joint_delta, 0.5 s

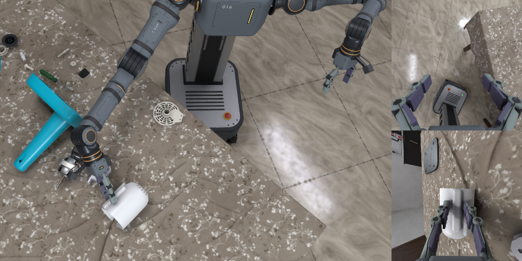R joints 60 33 34 58 -68 -161, 744 -463 98, 70 33 -64, -47 -47 -75, 32. L joints 27 99 127 101 -87 -112, 424 335 276, 39 -3 -92, 48 -85 23, 106. Torso joints 570. Camera 1162 -366 1549, -41 13 -90, 7 99 11

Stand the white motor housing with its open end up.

R499500502500499501468 L499502500501502500500
